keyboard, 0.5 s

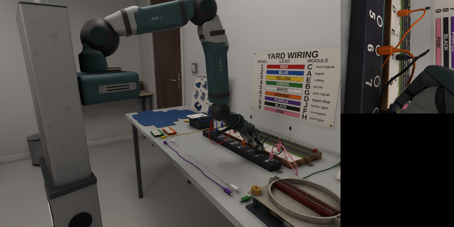R 348 356 801, 54 75 -38, 60 -2 80, 1, tips 15 36 124, 16 58 125, 7 45 64. Base. Camera 417, -1 24 97, 100 4 0

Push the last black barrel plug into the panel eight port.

> f1 x1
